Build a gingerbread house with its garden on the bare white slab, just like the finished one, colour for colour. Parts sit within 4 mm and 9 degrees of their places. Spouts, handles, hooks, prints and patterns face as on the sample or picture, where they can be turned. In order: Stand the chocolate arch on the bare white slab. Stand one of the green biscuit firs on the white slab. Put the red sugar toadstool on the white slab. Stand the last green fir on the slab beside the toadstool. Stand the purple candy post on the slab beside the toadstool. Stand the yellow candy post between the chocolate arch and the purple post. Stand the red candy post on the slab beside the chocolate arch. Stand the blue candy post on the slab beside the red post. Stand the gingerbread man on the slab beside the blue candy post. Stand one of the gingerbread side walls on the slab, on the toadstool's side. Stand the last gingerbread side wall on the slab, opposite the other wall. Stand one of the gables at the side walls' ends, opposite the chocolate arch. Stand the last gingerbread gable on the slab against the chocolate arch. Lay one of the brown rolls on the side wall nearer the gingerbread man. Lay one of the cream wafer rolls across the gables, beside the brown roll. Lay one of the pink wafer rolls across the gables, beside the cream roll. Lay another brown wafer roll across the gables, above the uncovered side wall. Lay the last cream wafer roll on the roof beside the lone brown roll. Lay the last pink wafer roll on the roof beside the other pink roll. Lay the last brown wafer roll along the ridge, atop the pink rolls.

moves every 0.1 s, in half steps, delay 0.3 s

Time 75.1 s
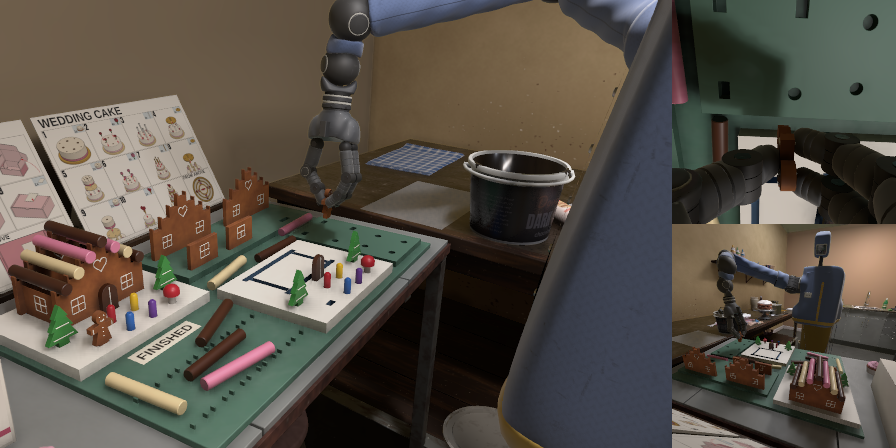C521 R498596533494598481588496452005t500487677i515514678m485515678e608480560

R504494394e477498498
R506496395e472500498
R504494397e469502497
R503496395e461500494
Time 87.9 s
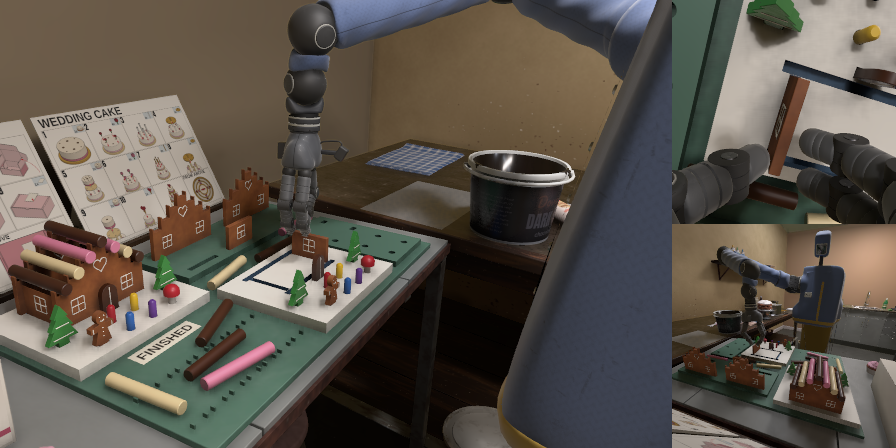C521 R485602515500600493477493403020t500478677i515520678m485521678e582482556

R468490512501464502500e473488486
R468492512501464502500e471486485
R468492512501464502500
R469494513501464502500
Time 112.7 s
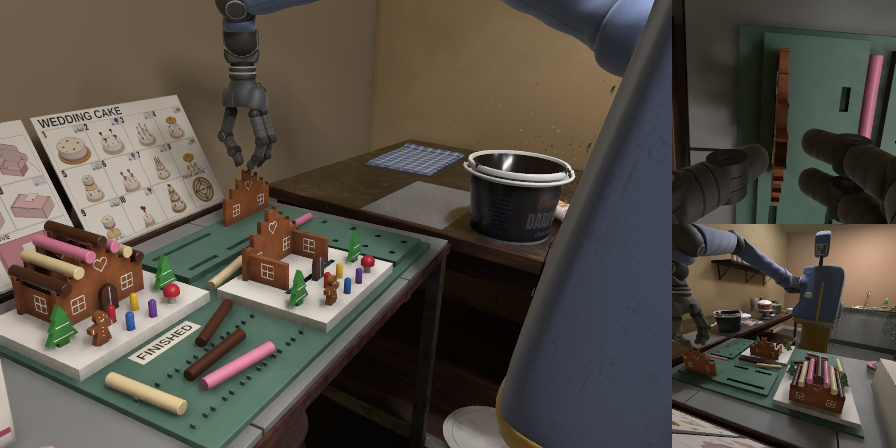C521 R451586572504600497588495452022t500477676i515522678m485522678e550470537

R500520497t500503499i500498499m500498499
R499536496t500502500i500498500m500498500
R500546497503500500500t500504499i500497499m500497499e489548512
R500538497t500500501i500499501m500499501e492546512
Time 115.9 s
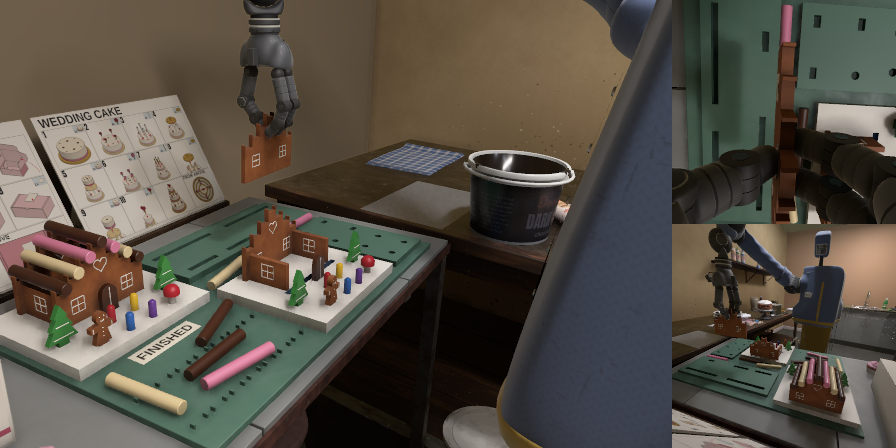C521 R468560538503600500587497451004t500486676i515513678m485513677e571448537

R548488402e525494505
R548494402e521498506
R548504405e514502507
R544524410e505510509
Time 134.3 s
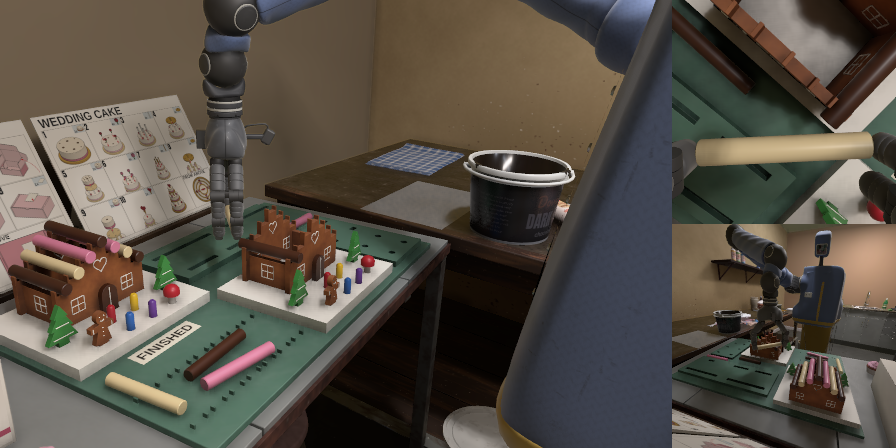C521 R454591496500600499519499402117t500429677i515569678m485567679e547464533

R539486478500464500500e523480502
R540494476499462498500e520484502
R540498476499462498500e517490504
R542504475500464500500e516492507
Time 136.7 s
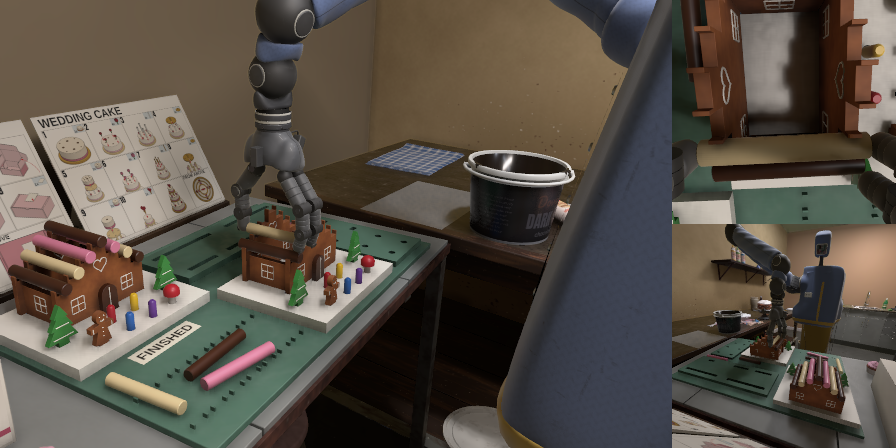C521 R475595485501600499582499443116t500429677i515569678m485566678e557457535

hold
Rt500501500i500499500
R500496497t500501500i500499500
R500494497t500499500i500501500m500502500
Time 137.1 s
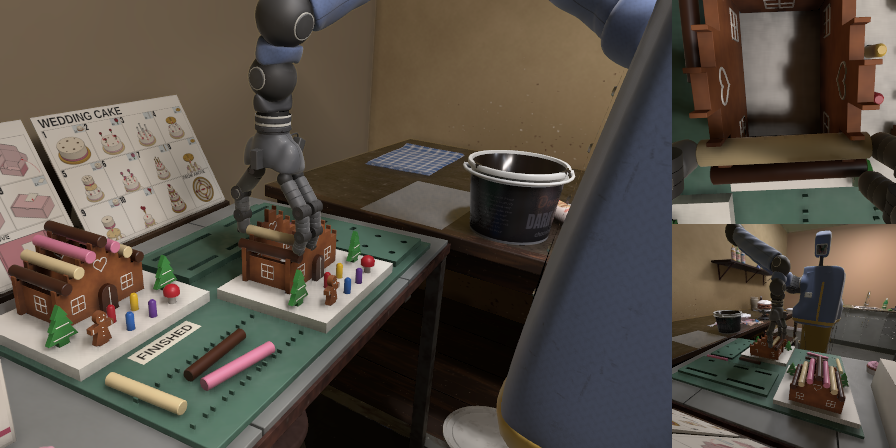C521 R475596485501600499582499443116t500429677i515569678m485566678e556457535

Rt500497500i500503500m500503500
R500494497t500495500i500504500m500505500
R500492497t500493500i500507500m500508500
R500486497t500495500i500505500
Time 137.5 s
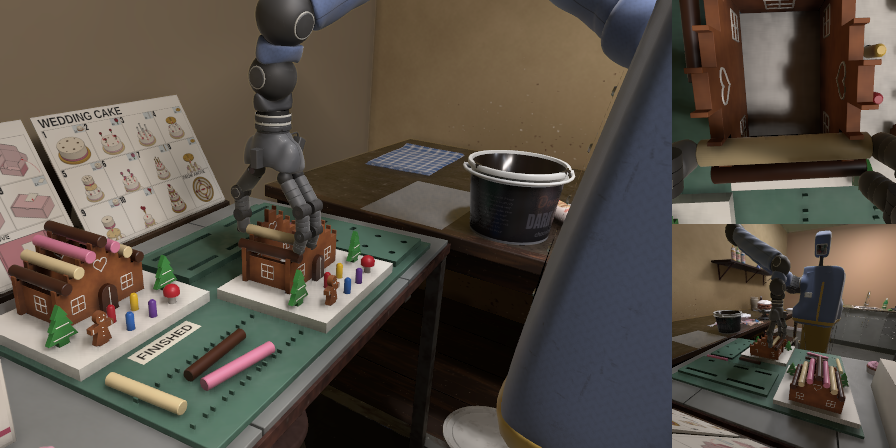C521 R475595485501600499582499443117t500429677i515570678m485567678e556457535

R500478497
R499464493499502498500
R500452484499502496500
R498446457499502496500e492470478
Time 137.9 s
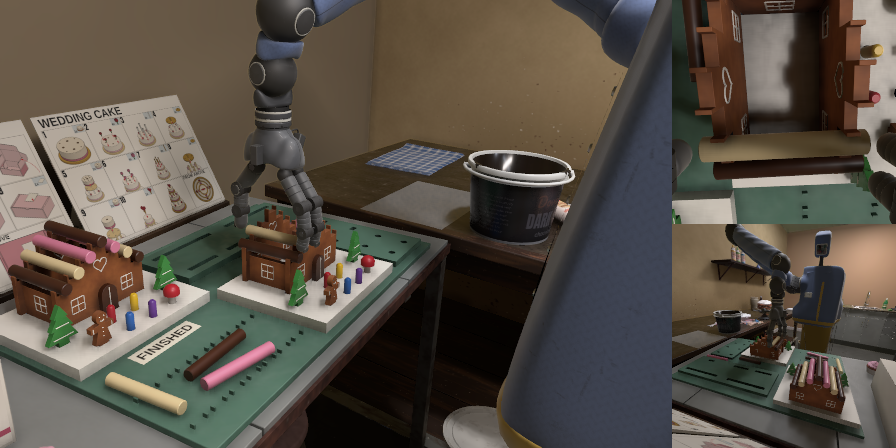C521 R475593485500600499582499443131t500422677i515576678m485575679e557456535

R494448431497504497500t500506500i500496500m500497500e480472470
R494468421497502497500t500513500i500488500m500490500e468488472
R495492426497502497500m500489500e462502477
R496504430496502495500t500509500i500488500m500489500e461508478
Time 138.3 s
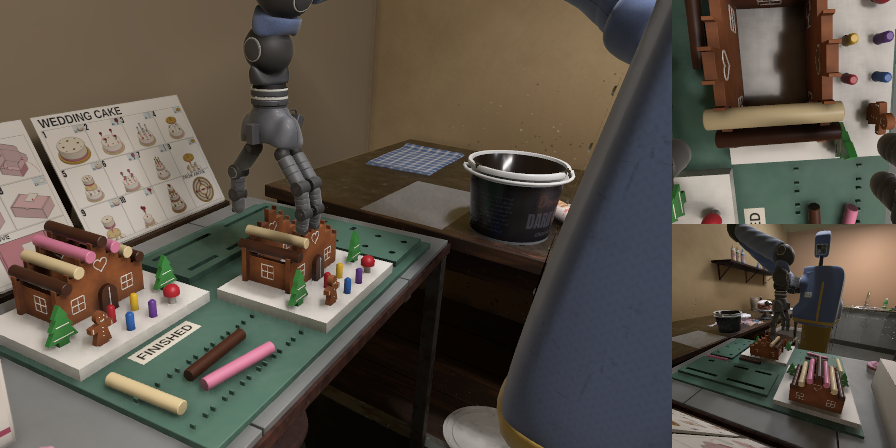C521 R474583479502600498581497442131t500422677i515576678m485575679e558451532

R494506429496502495500i500488500m500489500
R494508429497502497500t500504500i500488500m500489500
R494508429497502497500t500505500i500488500m500489500
R494510429497502497500t500508500i500488500m500489500
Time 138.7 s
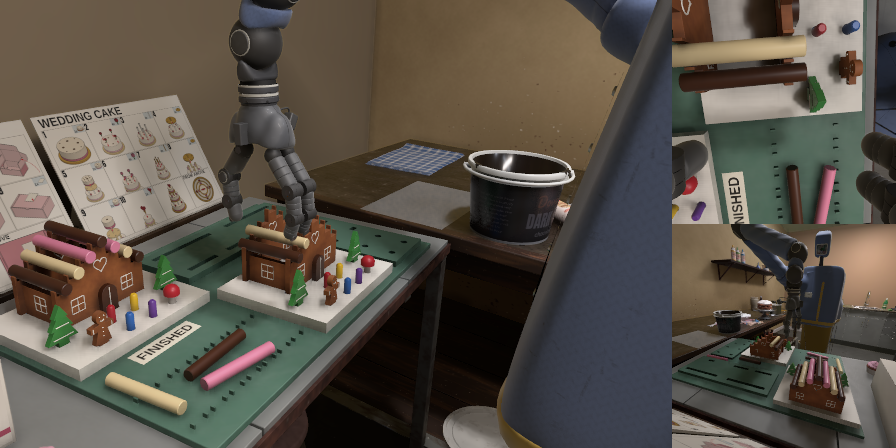C521 R473582463505600496580493440106t500435677i515563678m485564679e550448526

R494514429t500509500i500488500m500489500e457518477
R496520430497502497500t500509500i500488500m500488500e457520477
R497524434497504497500t500508500i500488500m500488500e457522477
R496532440496504498500t500511500i500488500m500488500e459532482
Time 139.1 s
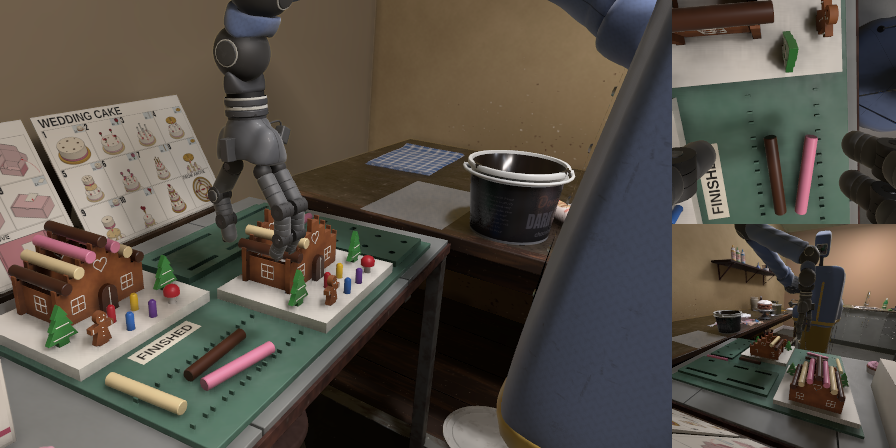C521 R472584448507600494579491439086t500441677i515548678m485550679e540451520

R496538443496502498500t500512500i500488500m500487500e458536481
R495546451497502497500t500512500i500488500m500487500
R496554459t500512500i500494500m500488500
R499556472499502498500t500512500i500495500m500494500
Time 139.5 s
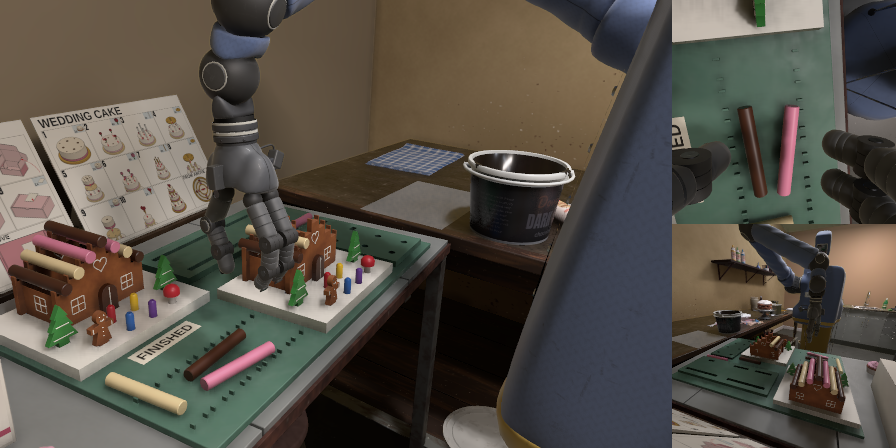C521 R471591434509599492577488437061t500453677i515534678m485537679e530455514

R501552483496502498500t500512500i500496500m500495500
R501546489t500501499i500498499m500497499
R499538493500502500500t500502499i500496499m500496499
R499528493500502500500t500502500i500499500m500499500e487520498
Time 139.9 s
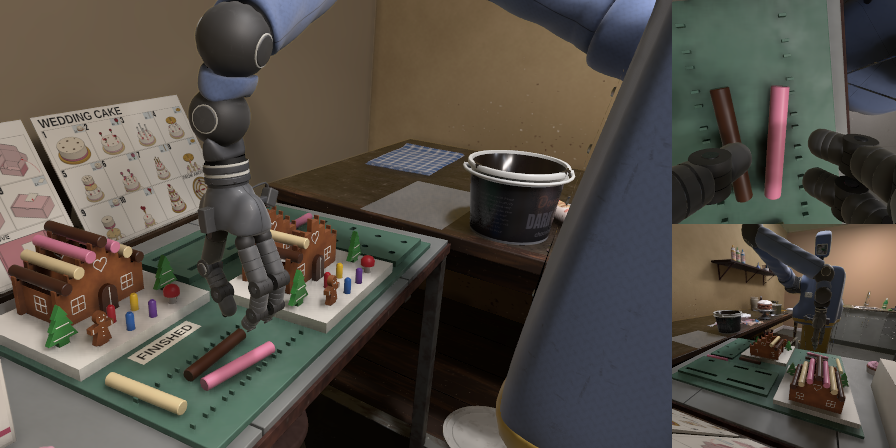C521 R470603427511599491576486437035t500467677i515526678m485525679e521465510

R499518496t500505500i500498500m500498500
R500508497
Rt500502500i500500501m500501500
Rt500501500i500499500m500500499
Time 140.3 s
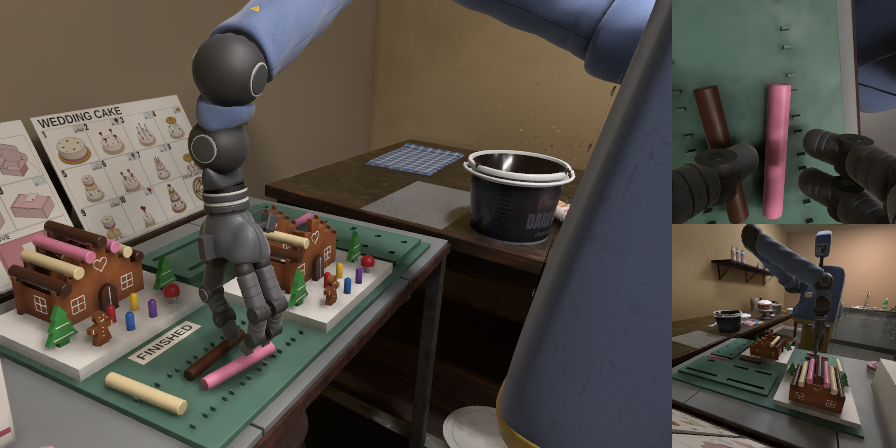C521 R470611425512599490575484436028t500471676i515523678m485522678e517472510

Rt500502499i500498499m500499499
R500500500t500501500i500499500m500500499
R500510500502500499500t500502500i500499500m500499500
R499522498i500499500
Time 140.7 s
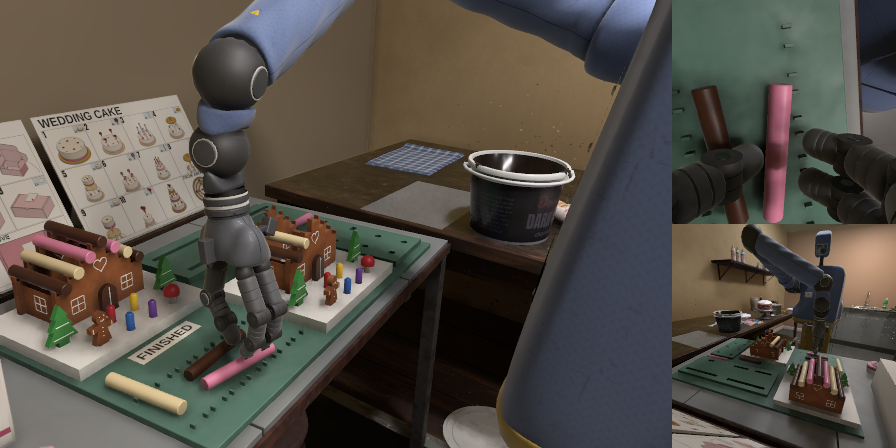C521 R470612425511599490575485436025t500474676i515522678m485521678e517472510

R500528497
R500526497t500503501i500496501m500498501
R500516497t500504501i500496501m500497501
R500506497t500504500i500496500m500496500
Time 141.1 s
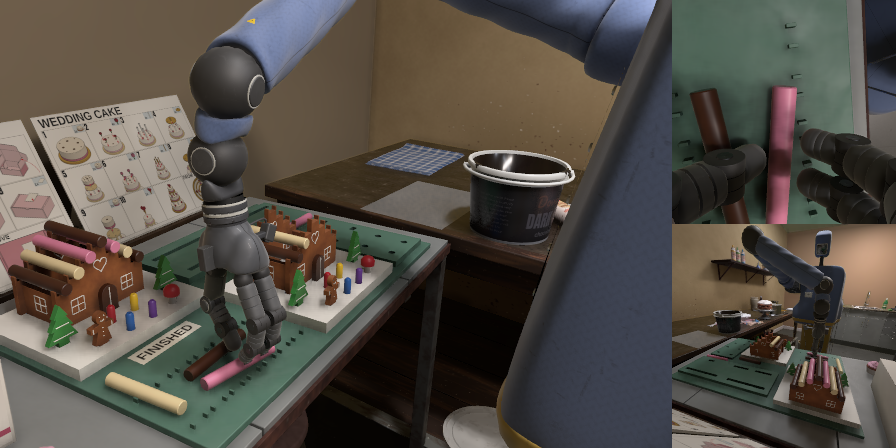C521 R470615426512599490575484436022t500476676i515521678m485520677e516474510

Rt500505500i500494500m500495500
Rt500506500i500494500m500495500
Rt500501500m500499500
R499502498500500500500t500500499i500493499m500500499
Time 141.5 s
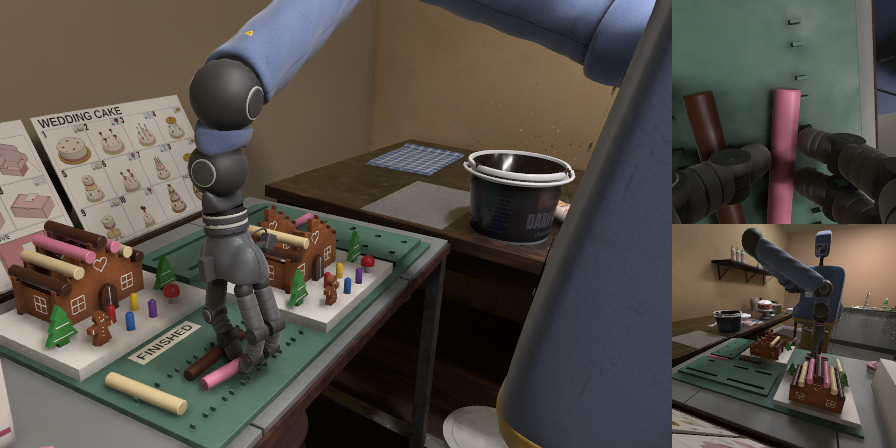C521 R470618426512599490575484436016t500480677i515518678m485518678e515477510

Rt500503499i500497499m500497499
Rt500506498i500496498m500496499
hold
R500496497
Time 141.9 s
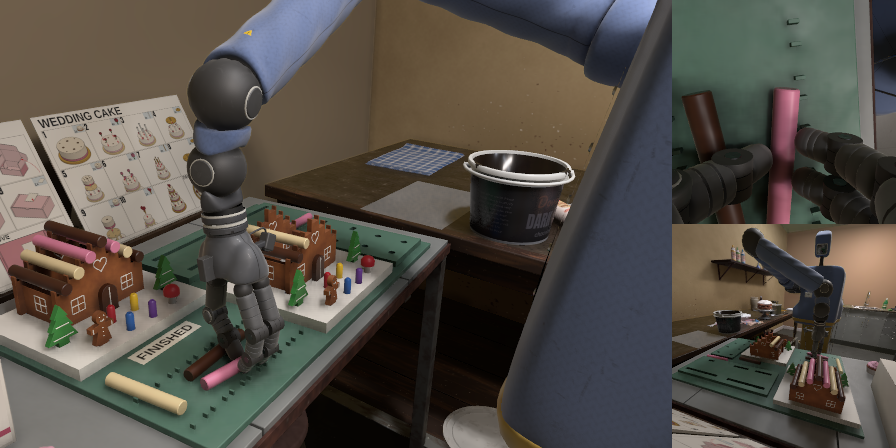C521 R470618426513599490575483436014t500480677i515516679m485517678e514477510

R500486497i500495499m500496499
R500474497i500496499
R502460499501502502500e513472500
R502448499503512500500e518466503
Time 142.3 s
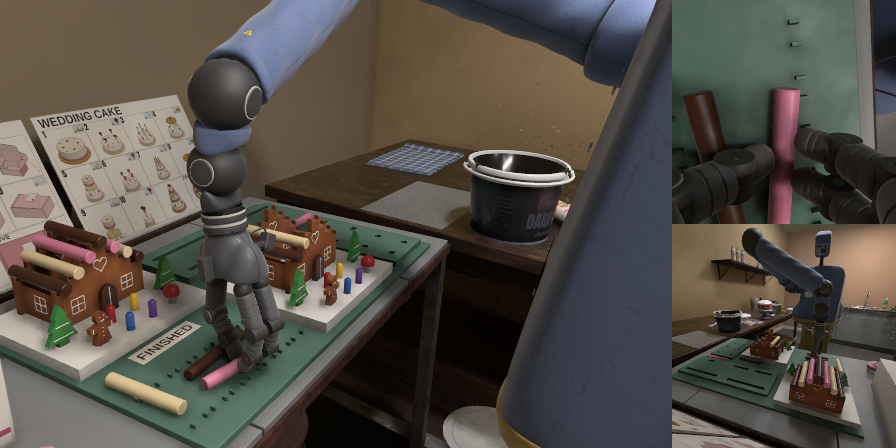C521 R470617426513599490575484436012t500482677i515516678m485516678e515477510

R503438500503522500500e525468511
R501428507503530500500e532466520
R504422515504536499500e538462523
R507424523504538499500e543460523
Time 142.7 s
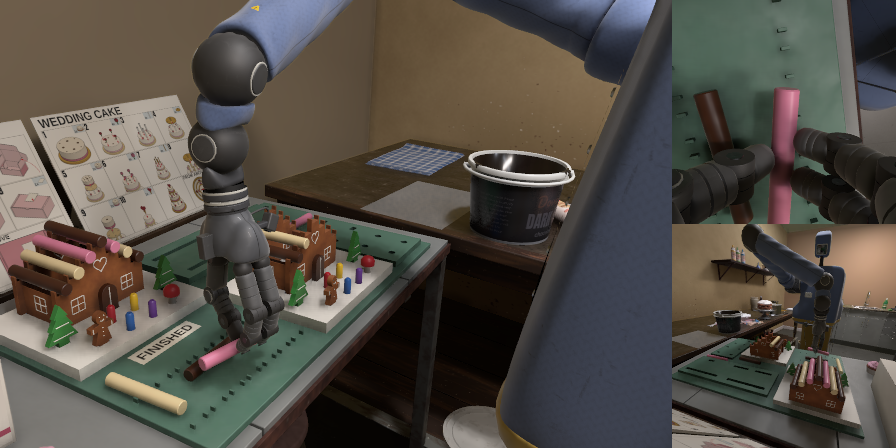C521 R470607426511599490569485429012t500482677i515516679m485516678e519469511

R507430533503536500500
R509436548504536499500
R511448559504536499500
R512464566506536500500
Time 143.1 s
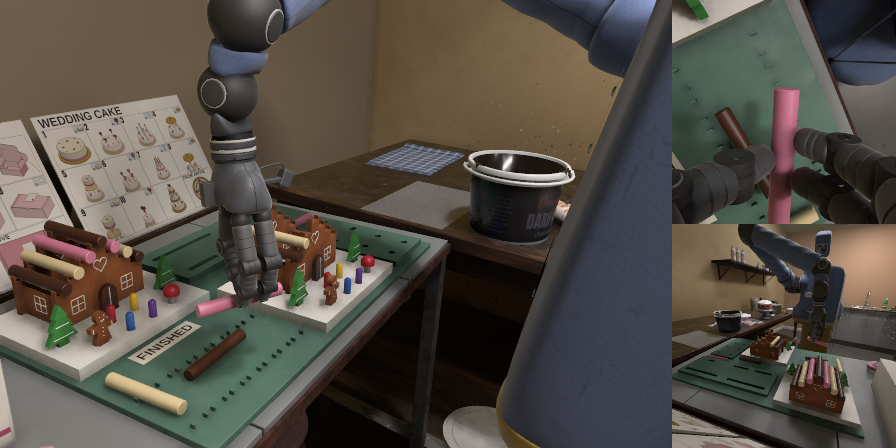C521 R471592431508599490550487414012t500482677i515516679m485516678e526462514

R514476572506536500500
R514484575506536500500e556496541
R514488578506536500500e556498539
R514490578506536500500e556502539
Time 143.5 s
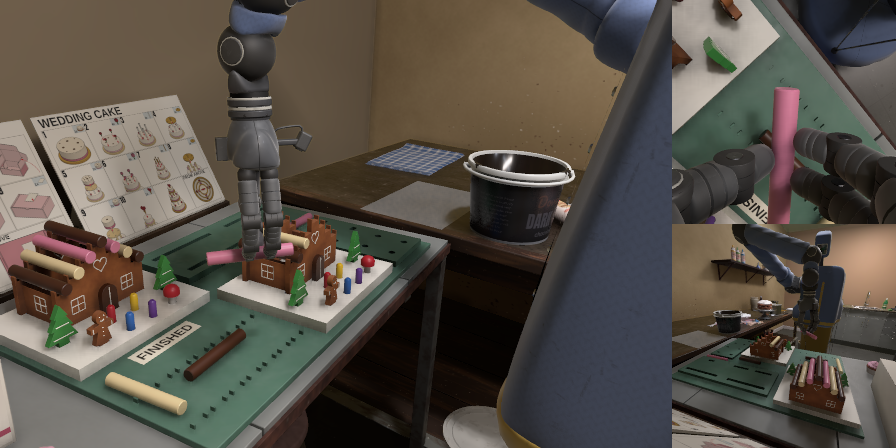C521 R473582445505600491524490403012t500482677i515516679m485516678e539457523

R514490578504536499500e554506538
R514490575504536499500e551506535
R515494576506536500500e553506534
R514498575506536500500e550508531
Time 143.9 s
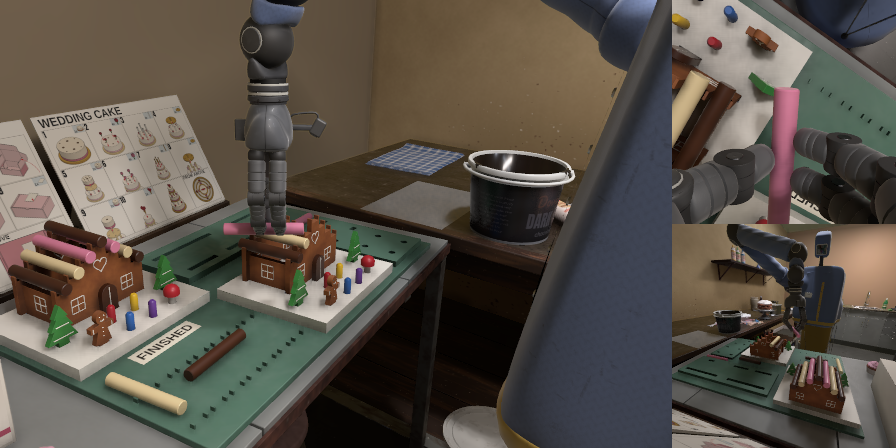C521 R476580462502600493497493400011t500482677i515516679m485516678e552457532

R514502575506536500500e549510530
R510512565506532500500
R509524550506528500500
R505528527503520500500
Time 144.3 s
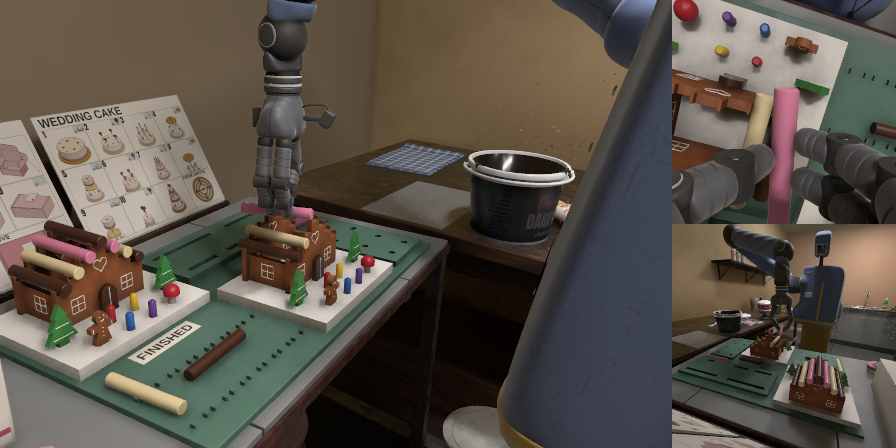C521 R479580480501600496469496405011t500482677i515516679m485516678e564458539

R501524507
R500512497503502500500
hold
hold
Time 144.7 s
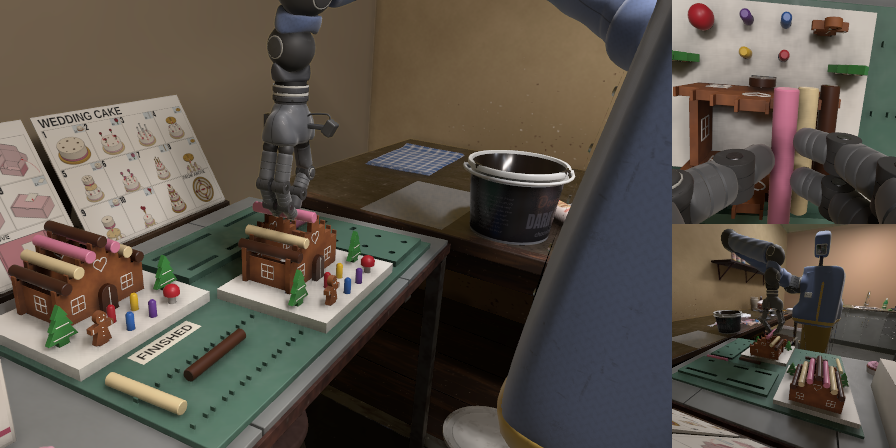C521 R481585490500600498453498412011t500482677i515516679m485516678e569462544

hold
R502502499501500502500
R502504499500502503500
R502506499
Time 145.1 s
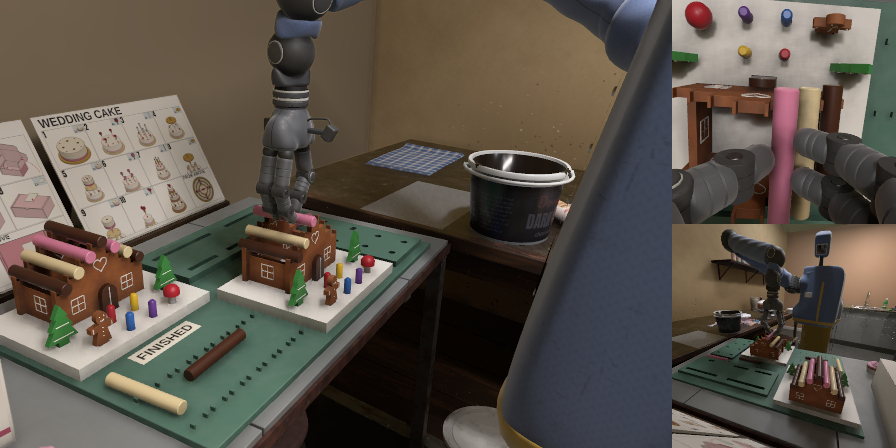C521 R481586490500600499452499412011t500482677i515516679m485516678e568463544

R500506497501500502500
R500508497
R500508497
R500506497
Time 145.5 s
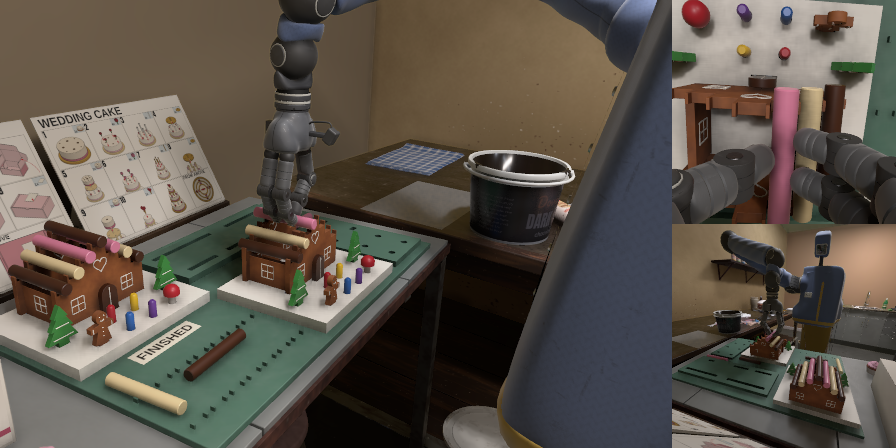C521 R481588490498600499452498413011t500482677i515516679m485516678e569464545

R500504497
hold
hold
hold
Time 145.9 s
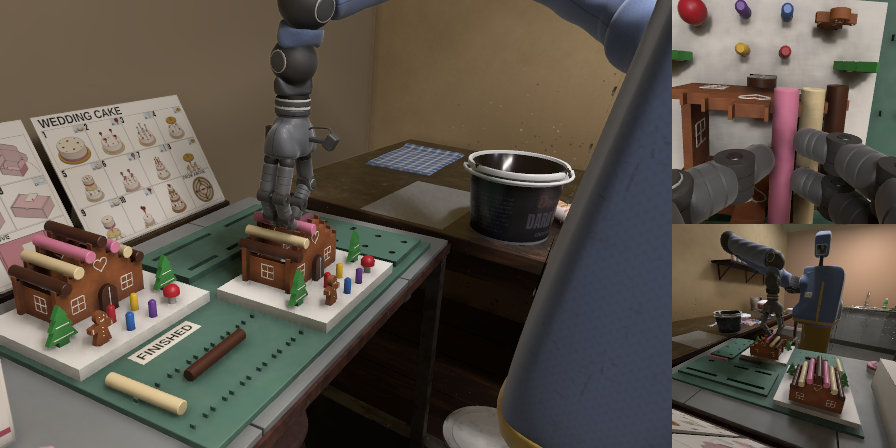C521 R481590490498600499452498412011t500482677i515516679m485516678e568466545

Rt500502499i500498499m500498499
R500496497t500499500i500499500m500499500
R500494497t500498500i500502500m500502500
R500492497t500497500i500503500m500503500
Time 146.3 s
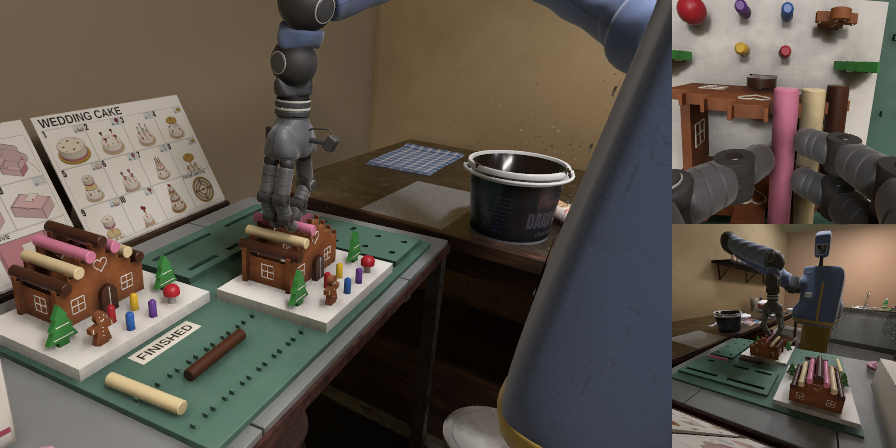C521 R481590490498600499452498412012t500482677i515516679m485516678e568466545

R500488497t500497500i500505500m500505500
R500478500t500495500i500507500m500507500e506488498
R496462508e512478495
R490448519t500498500i500503500m500503500e517476496
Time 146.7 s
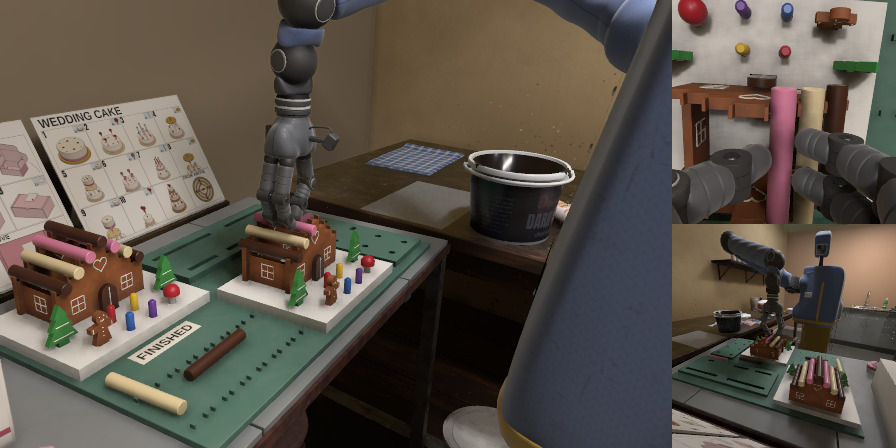C521 R481589490498600499452498412016t500479677i515518679m485517678e568466545

R482438541500502500500t500491500i500509500m500509500e519478494
R473434565t500497500i500503500m500503500e522474495
R467436578502502499500t500490499i500510499m500510499
R465450579t500498499i500502499m500502499
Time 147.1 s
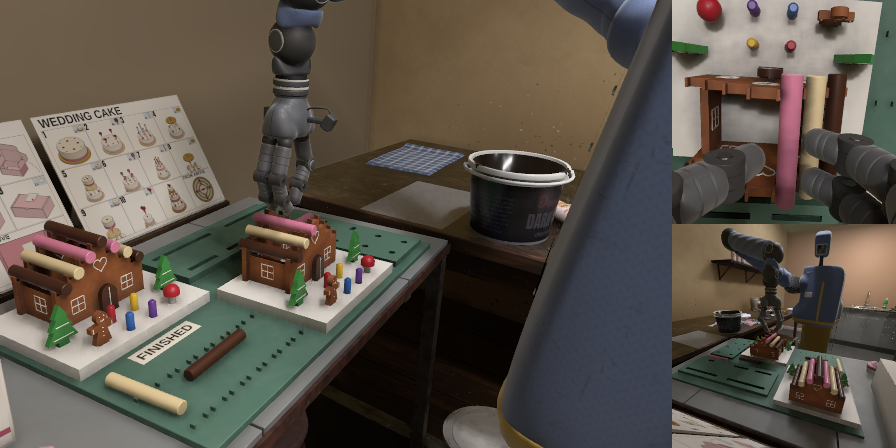C521 R479579495498600499451498413028t500474677i515524679m485524679e572459544

R467496573502502499500t500490500i500510500m500510500
R472546563t500497500i500504500m500504500
R479584544502502499500t500489500i500511500m500512500e473548512
R488600523t500497500i500504500m500504500e472554513
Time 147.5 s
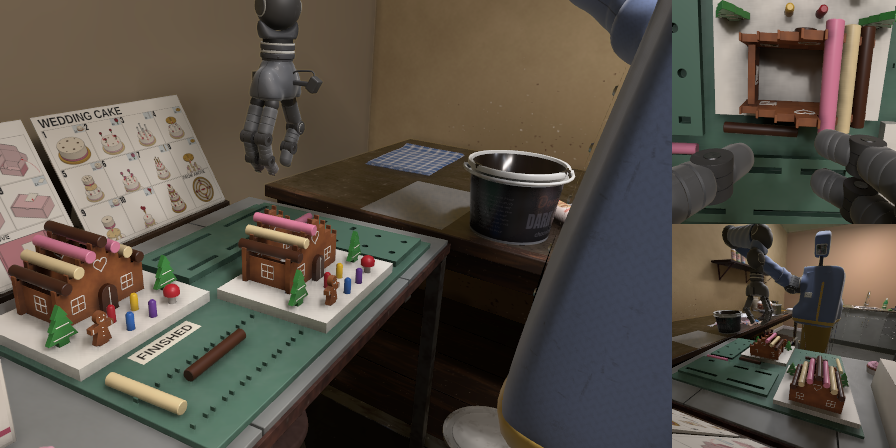C521 R473569511499600499450498413041t500467676i515531678m485531678e575456543

R495606510503502500500t500490500i500511500m500511500e476562518
R498608504t500497500i500504500m500503500e476566518
R500600500t500489500i500511500m500511500e478562514
R502588499501502502500t500484500i500516500m500516500e481556511
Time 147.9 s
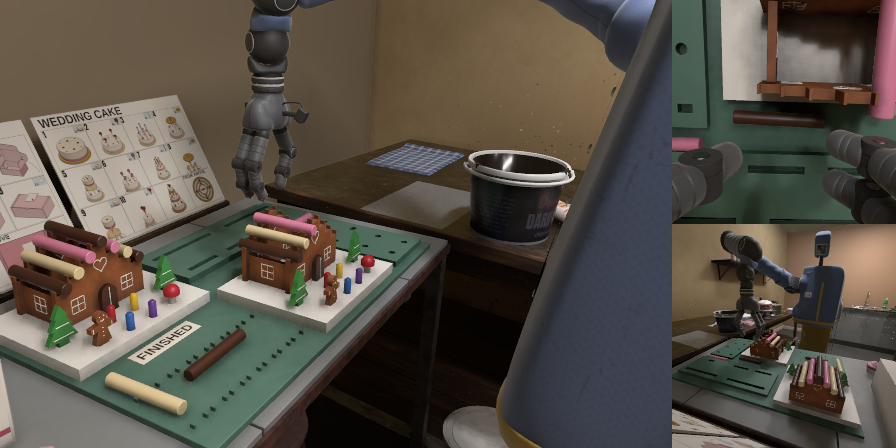C521 R469588520500600499449499414058t500459677i515539678m485540678e569464545

R500562497t500476500i500524500m500524500
R500536494t500475500i500527500m500526500
R500516494m500519500
Rt500488499i500510499
